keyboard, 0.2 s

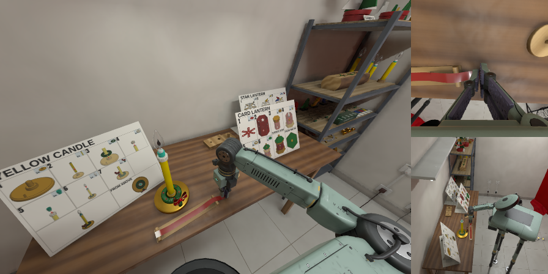R 78 546 338, 0 100 0, 88 0 48, 1. Base. Camera 1344, 0 59 81, 100 0 0

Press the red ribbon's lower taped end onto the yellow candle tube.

> a1 r9 x1
